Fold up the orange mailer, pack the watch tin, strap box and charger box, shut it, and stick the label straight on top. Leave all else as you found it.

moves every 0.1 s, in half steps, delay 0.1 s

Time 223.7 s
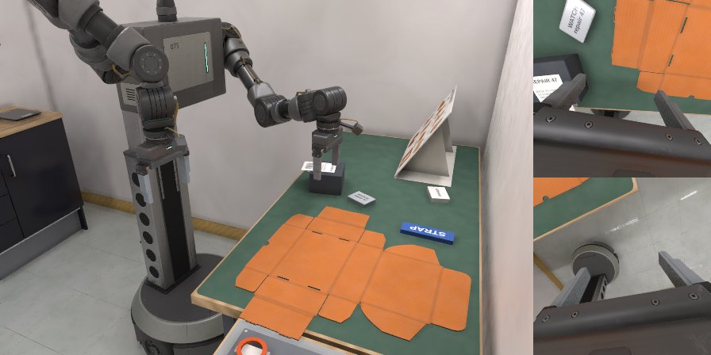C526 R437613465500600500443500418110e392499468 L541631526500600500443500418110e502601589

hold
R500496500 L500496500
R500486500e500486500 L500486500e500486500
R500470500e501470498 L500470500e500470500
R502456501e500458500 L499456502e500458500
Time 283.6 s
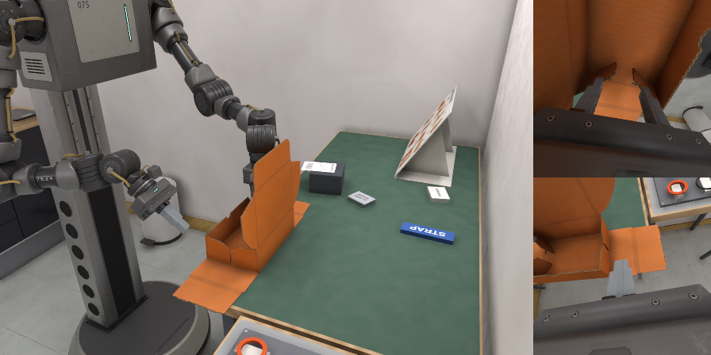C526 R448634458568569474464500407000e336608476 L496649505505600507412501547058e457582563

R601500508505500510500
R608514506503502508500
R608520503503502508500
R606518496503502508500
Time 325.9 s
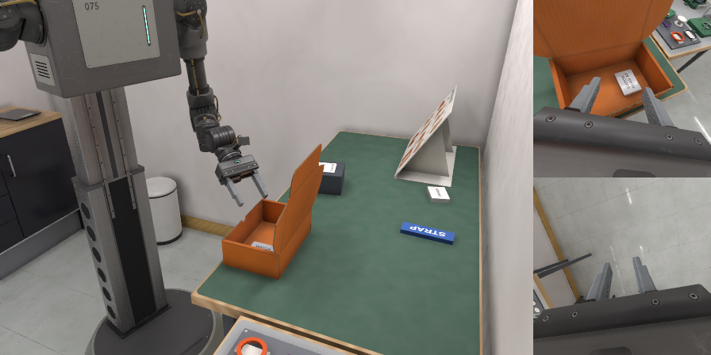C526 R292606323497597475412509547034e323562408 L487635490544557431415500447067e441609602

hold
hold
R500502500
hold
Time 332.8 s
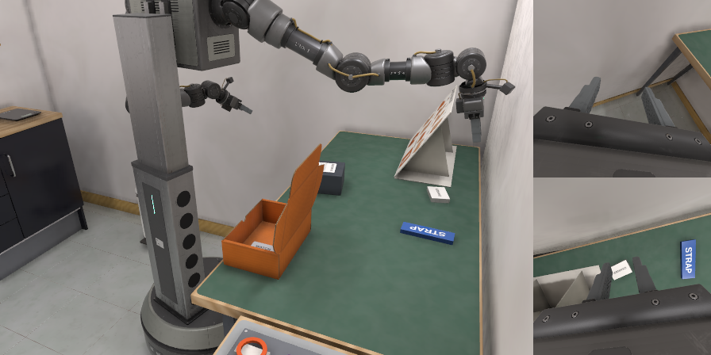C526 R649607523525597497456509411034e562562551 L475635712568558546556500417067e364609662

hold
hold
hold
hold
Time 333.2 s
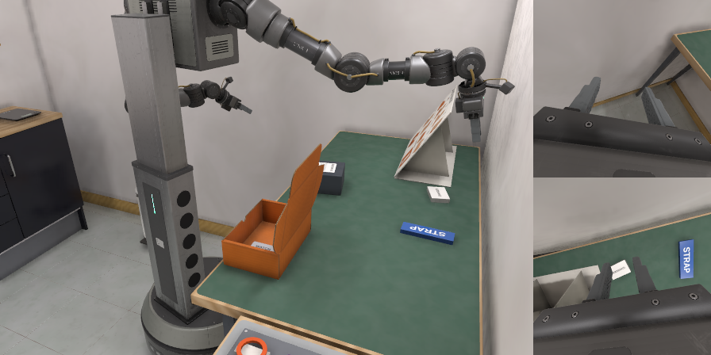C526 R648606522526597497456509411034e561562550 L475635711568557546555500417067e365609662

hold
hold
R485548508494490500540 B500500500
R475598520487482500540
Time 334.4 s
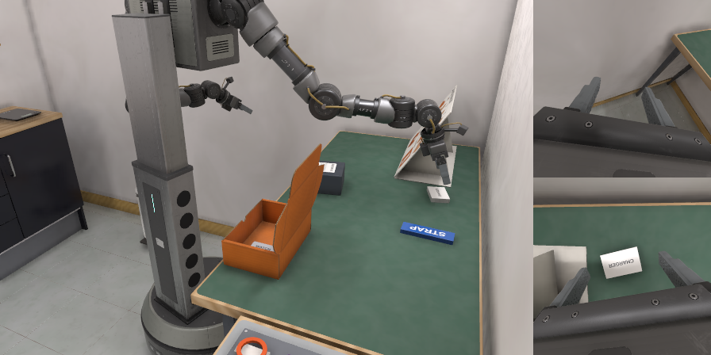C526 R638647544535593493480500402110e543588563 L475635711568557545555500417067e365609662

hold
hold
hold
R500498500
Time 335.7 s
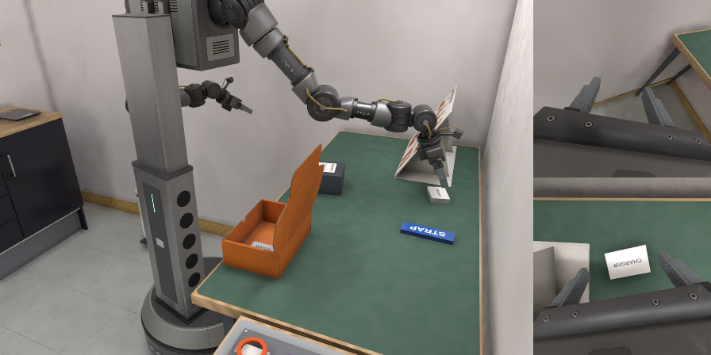C526 R639651546537593493481500402110e543588564 L475635711568557545555500417067e365609662

R501556496
R498542499500500500497
R499522502
R497508500500500500497
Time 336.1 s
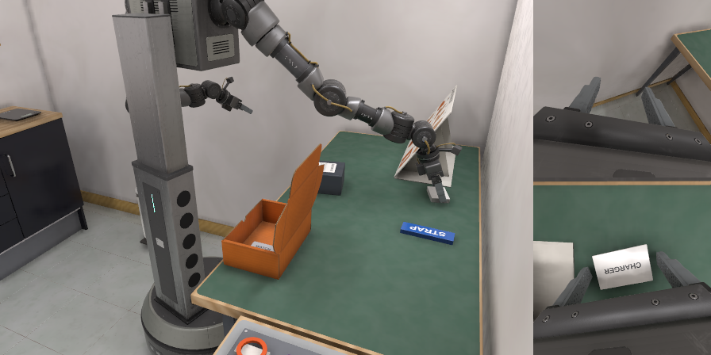C526 R639663545536593493481500402104e548583562 L475635711568557545555500417067e365609662

hold
R500500500500500500497
hold
R500500500500500500497
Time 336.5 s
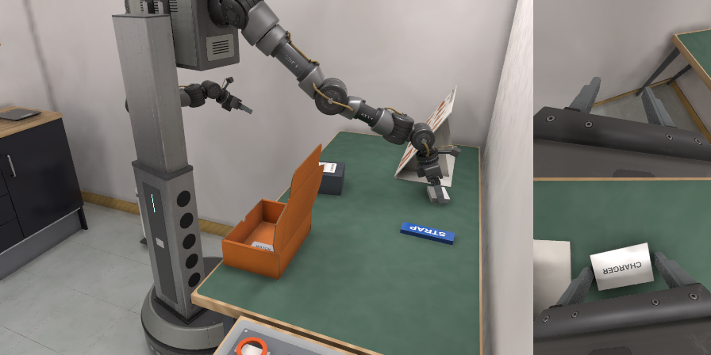C526 R639665545536593493481500402098e548583562 L475635711568557545555500417067e365609662

hold
R499500502500500500497
hold
R500500500500500500497
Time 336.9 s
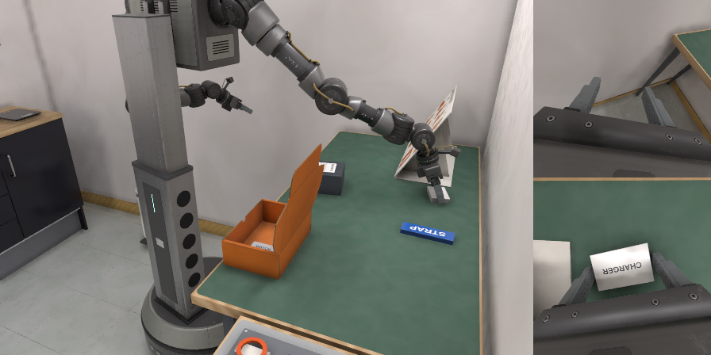C526 R639665545536593493481500402092e548583562 L475635711568557545555500417067e365609662

hold
R500498500500500500497
hold
R500500500500500500497
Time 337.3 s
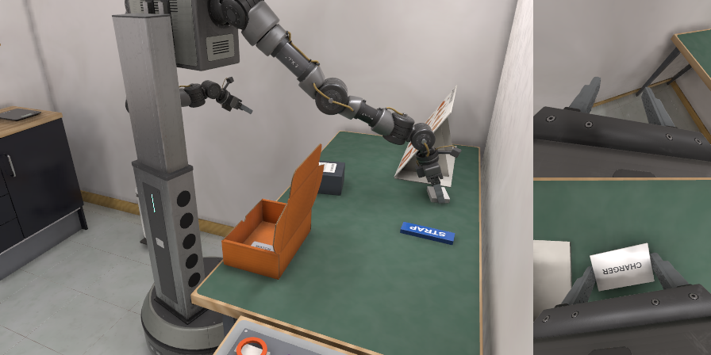C526 R639665545536593493481500402086e549583562 L475635711568557545555500417067e365609662

R500500500
R500500500500500500497
hold
R500500500500500500497
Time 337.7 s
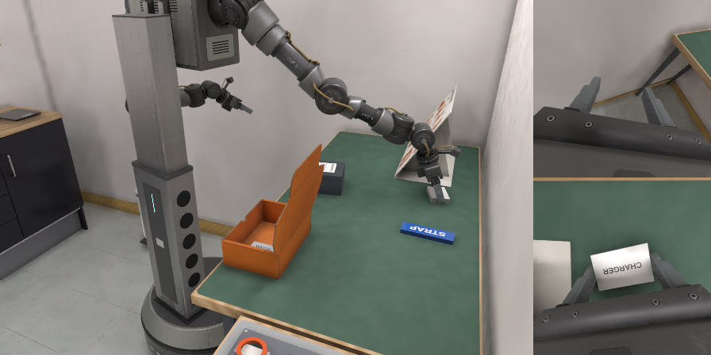C526 R639665545536593493481500402084e549583562 L475635711568557545555500417067e365609662

R500486500500500500497
R500460500
R500440500500500500497
R498434499
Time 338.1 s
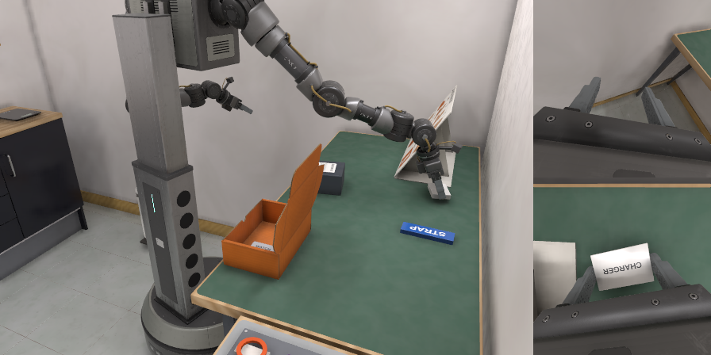C526 R639659545536593493481500402084e546585562 L475635711568557545555500417067e365609662

R497448500
R500474500
hold
hold
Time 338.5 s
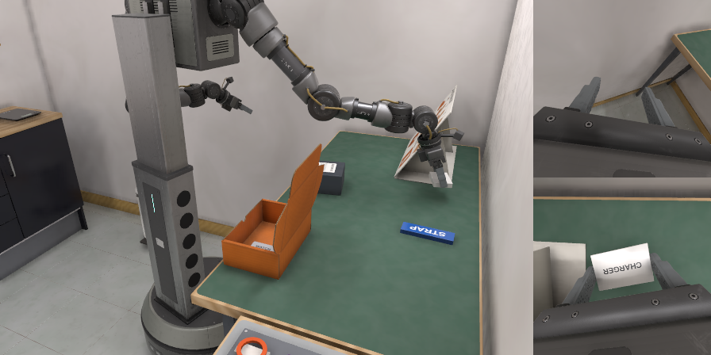C526 R639651545536593493481500402084e543588563 L475635711568557545555500417067e365609662

hold
hold
R463486516501498493500
R426474531502498489500
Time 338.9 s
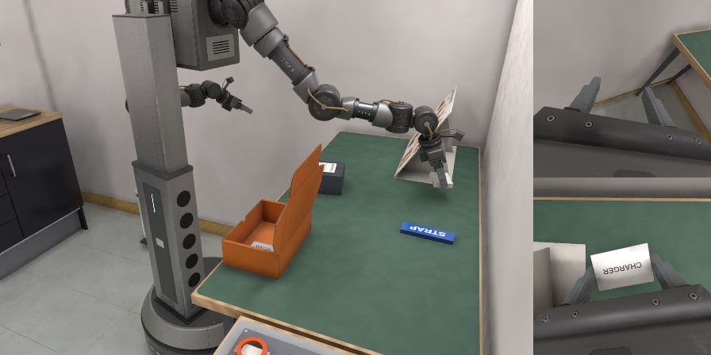C526 R639651545536593493481500402084e543588563 L475635711568557545555500417067e365609662

R397470541500496484500
R390466543497494482500
R384466546491490479500
R389462547487484478500
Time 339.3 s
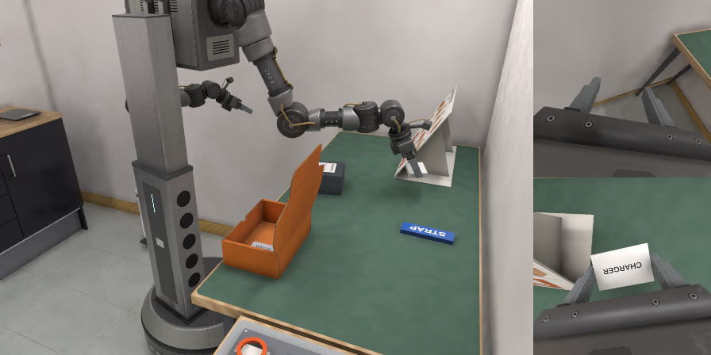C526 R617644553548588494485501401084e519603570 L475635711568557545555500417067e365609662

R395454549483476477500
R400444552477470478500
R409434554473464479500
R417424560472458481500
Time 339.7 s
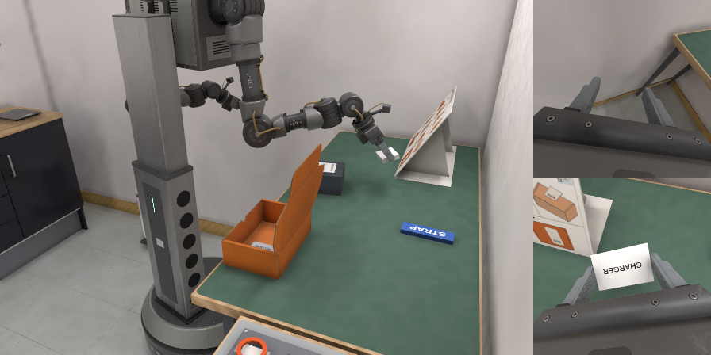C526 R596633564562578492502488401084e490610566 L475635711568557545555500417067e365609662

R434428562476456488500
R450438562483458496500e476494479
R466442561486460501500e469524616
R479454556490468505500e480530704
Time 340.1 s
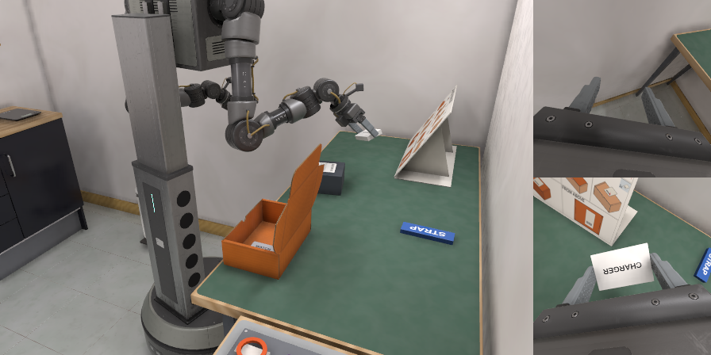C526 R583619575569572500530472409084e479607547 L475635711568557546555500417067e365609662

R483466554498474509500
R488474548504478511500
R493478539505480512500
R500486558520478525500
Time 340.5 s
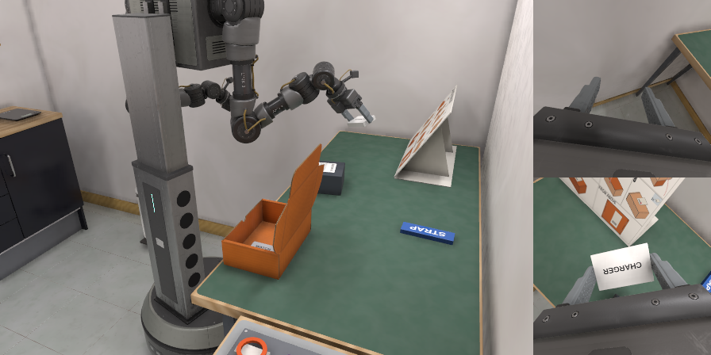C526 R580611587564576512548473417084e479611580 L475635712568557545555500417067e365609662

R504494585537476537500
R504496575532482530500
R500498540
hold
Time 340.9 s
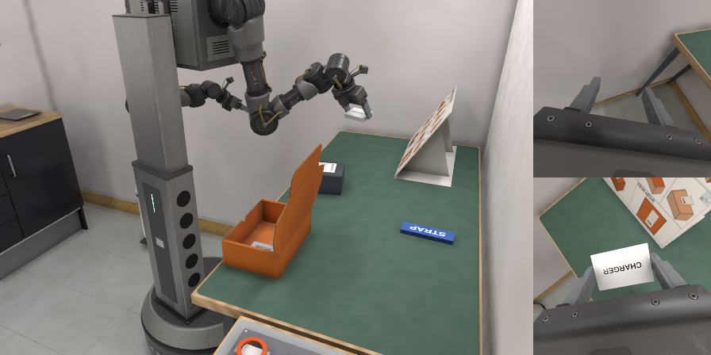C526 R580610600545582535562500422084e494608594 L475635711568558545555500417067e365609662

hold
hold
hold
hold
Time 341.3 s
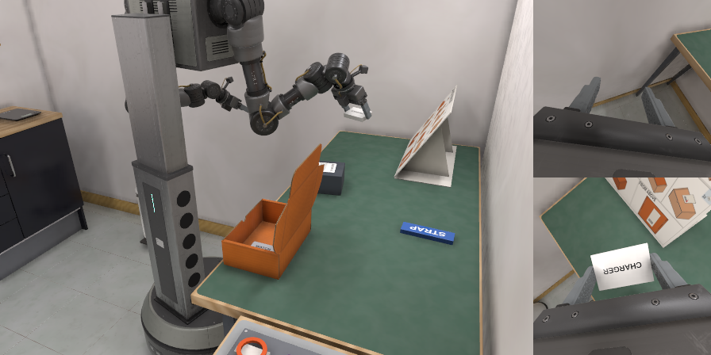C526 R580610600545582535562500422084e495608594 L475635711568557545555500417067e365609662

R500502503
R500500500
hold
hold
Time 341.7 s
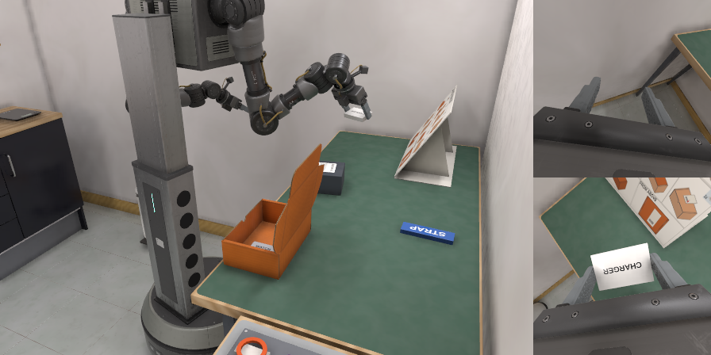C526 R580610600545582535562500422084e494608594 L475635711568557545555500417067e365609662

hold
B501500496
B506500483
B511500468
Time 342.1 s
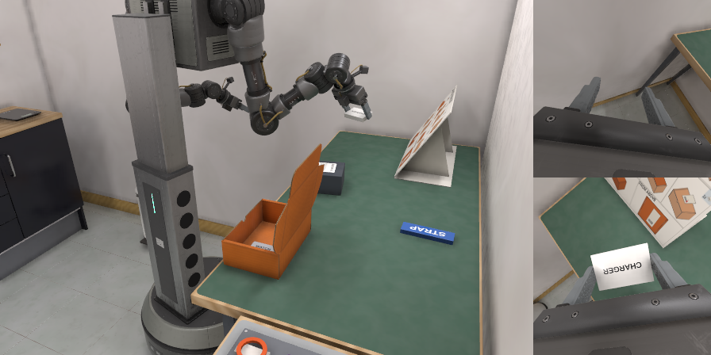C526 R580610599545582535562500421084e495608594 L476635711569557545555500416067e365609662

R503502497 B513500460
L507502501 B511500466
L503500500 B506500483
R496498502 L496498499
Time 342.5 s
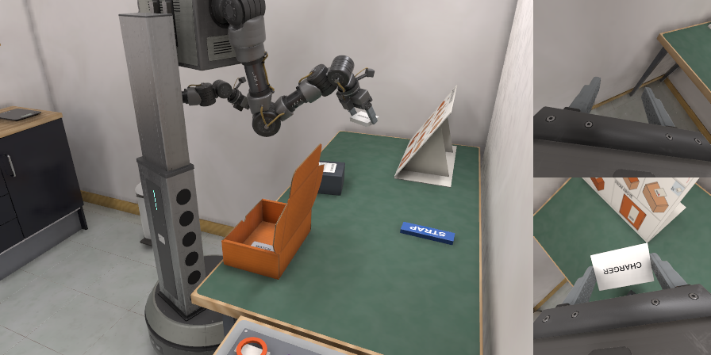C526 R583611587548582530554500416084e497608590 L491635709572558538546500411067e374609671

hold
hold
hold
hold
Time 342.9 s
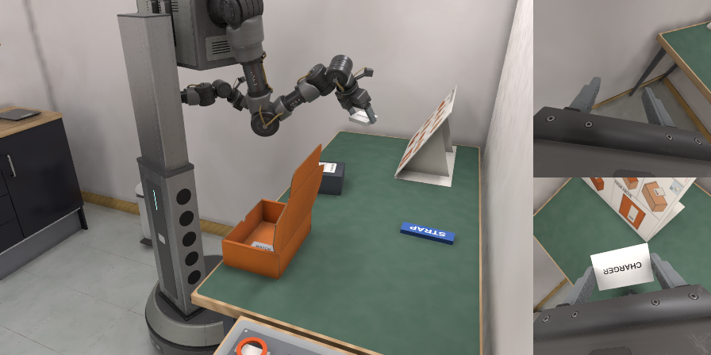C526 R582610587548582530554500416084e497608590 L489635709573557538546500411067e375609672

hold
hold
hold
hold
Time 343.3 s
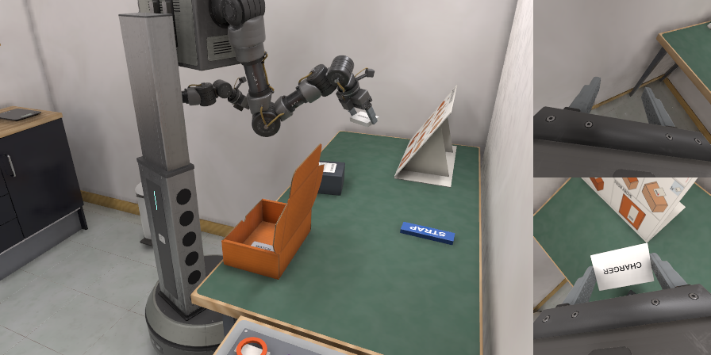C526 R583610587548582530554500416084e497608590 L490635709572557538546500411067e375609672

hold
R491534474498526509500
R475566447496554517500
R455578427494566519500
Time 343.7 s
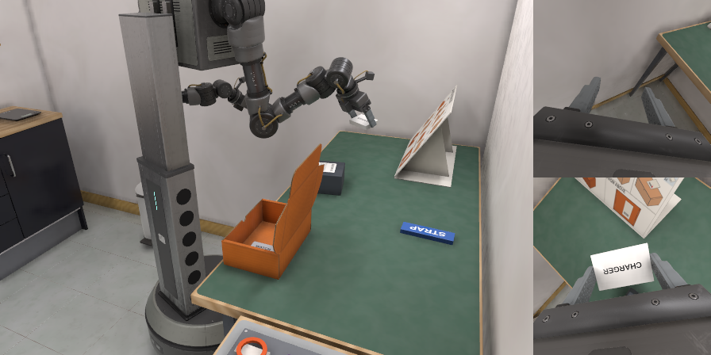C526 R581615584548585523543501410084e494609588 L490635709572558538546500411067e375609671

R442570424494566513500
R433562424497564510500
R429552429501564508500
R427540432502564507500
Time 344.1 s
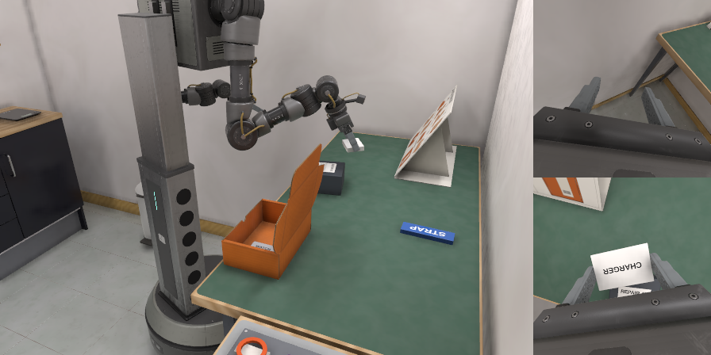C526 R569629568544590498497499400084e476610561 L489635709573557538546500411067e375609672

R421534430503566505500
R413526426505570504500
R408520424507572504500
R406512422507572504500
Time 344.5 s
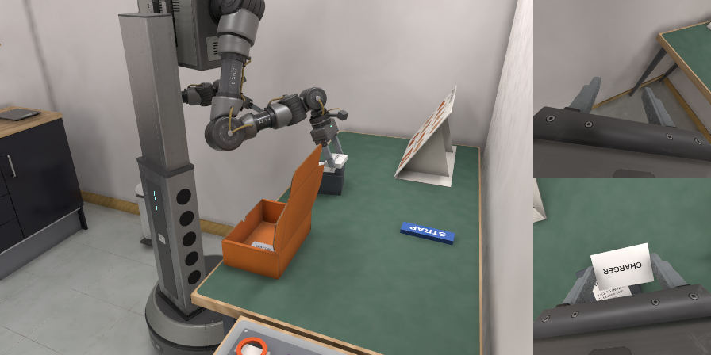C526 R554635555537591482456500410084e466601531 L490635709573557538546500411067e375609672

R406506422506574502500
R406500419504572501500
R410496415504568501500
R411494411504566501500
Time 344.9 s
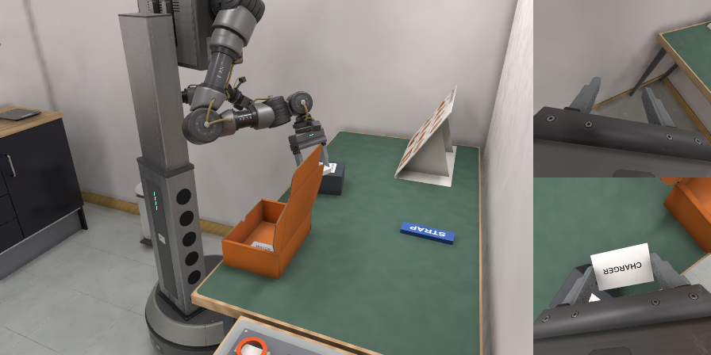C526 R532637536521593470414503449084e451592524 L490635709573557538546500411067e375609672

R415490409502564501500
R419488407500560503500
R423486400502560504500
R431488396502556504500
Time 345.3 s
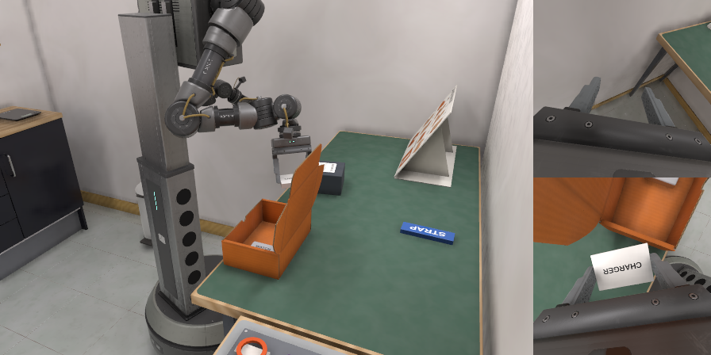C526 R514635516505594466400502493084e437589531 L489635709573557538546500411067e375609672

R439492393499554504500
R450504392495556503500
R463516402492554503500
R483514440495534503500
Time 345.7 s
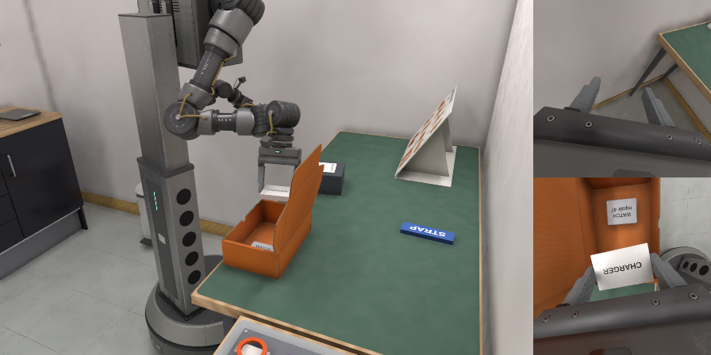C526 R502634494489594467406500533084e437591535 L490635709573557538546500411067e375609672

R495506478
R501500498499502502500
hold
hold
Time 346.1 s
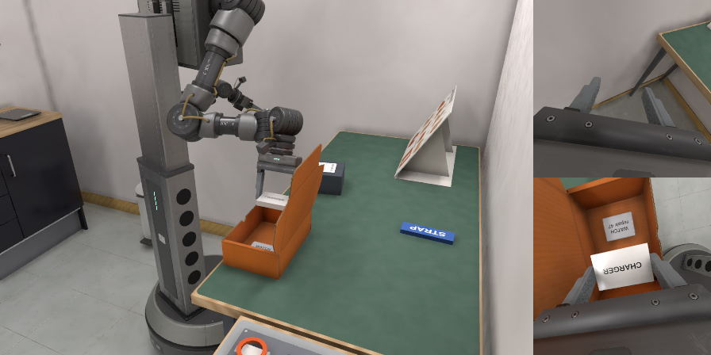C526 R500636489484593466410500543084e440591532 L490635709573557538546500411067e375609672

R501540498
R501580498
R502592501
R503580503
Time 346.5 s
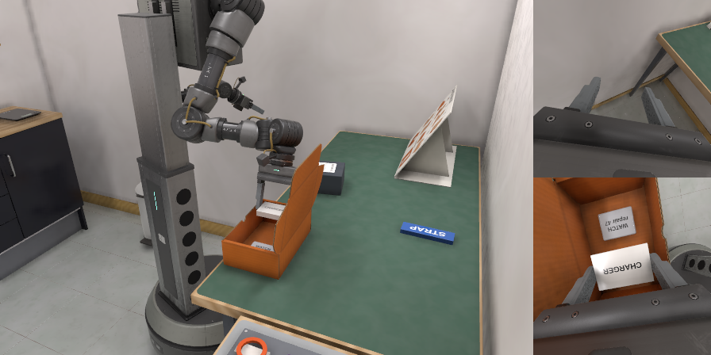C526 R500644489484593467410499543084e442595537 L489635709573557538546500411067e375609672

R502572501
R500568500
R500552500
R500534500498500499512
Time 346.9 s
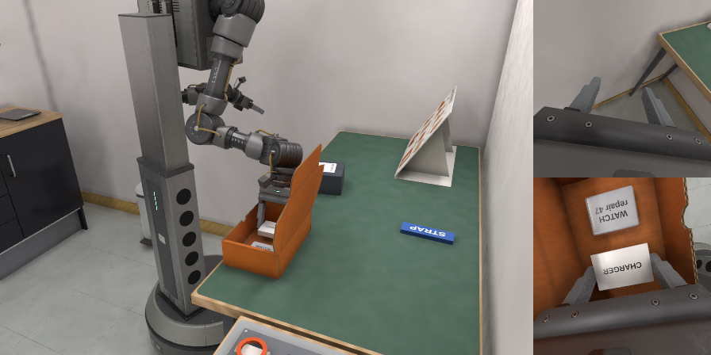C526 R500661489484593467410499543084e450603550 L490635709573557538546500411067e375609672

R500514500
hold
hold
hold
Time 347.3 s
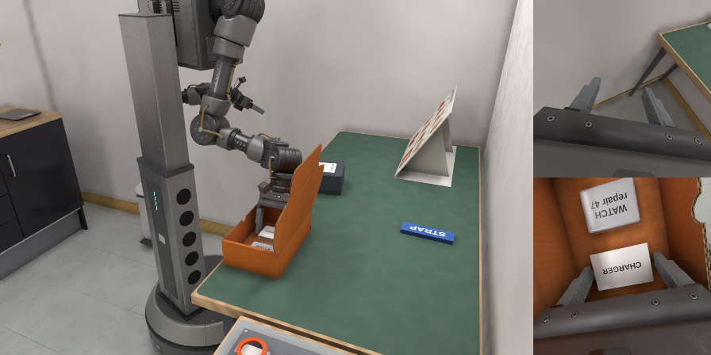C526 R501664489484593466410500543096e452605554 L490635709573557538546500411067e375609672

hold
hold
R500494500
R500460500
R501424498
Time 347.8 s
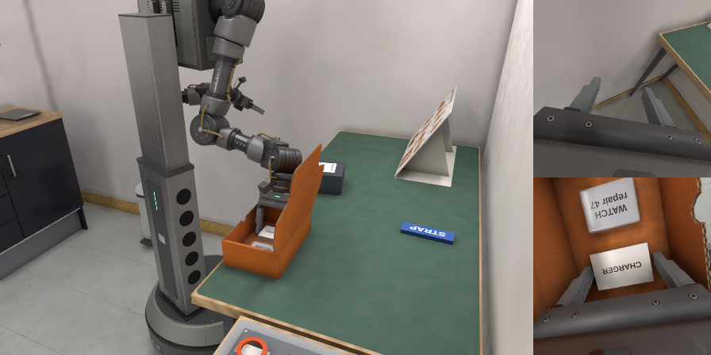C526 R501664489484593466410500543096e452605554 L490635709573557538546500411067e375609672

R500402500500498500500
R501404511502496501497
R509420547504484501500
R522442585506472502500
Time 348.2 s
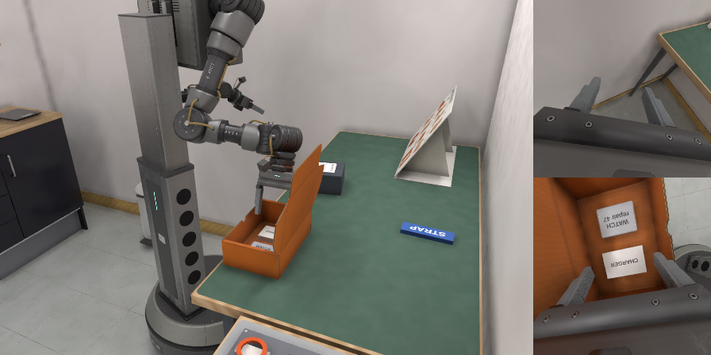C526 R501648490485593465409500542096e442595537 L490635709573557538546500411067e375609671

R537460608504466501497
R548470613502464501500
R566482604502460501497
R582488589500454503500
